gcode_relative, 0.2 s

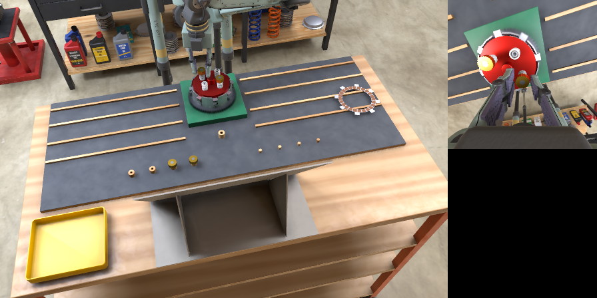R 511 -19 141, 0 0 -100, -27 -96 0, 30. Base. Camera 1438 -110 926, -60 10 -79, 20 98 -3

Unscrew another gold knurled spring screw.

G91 G1 X0.0 Y0.0 Z0.0 A0.0 B0.0 C-19.1 S12.0
